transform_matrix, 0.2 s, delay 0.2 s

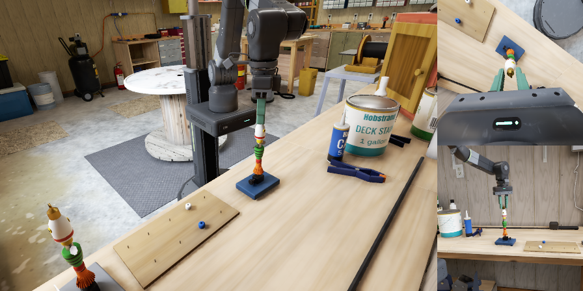R 565 -229 239, 0 0 -100, -71 70 0, 25. Camera 1022 -670 495, -74 48 -48, 56 82 -4
matrix: -0.703 -0.711 -0.001 0.565 -0.711 0.703 0.002 -0.229 -0.001 0.002 -1.000 0.239; gripper: 0.025

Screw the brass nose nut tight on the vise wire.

matrix: 0.137 -0.991 -0.003 0.565 -0.991 -0.137 0.001 -0.229 -0.001 0.003 -1.000 0.239
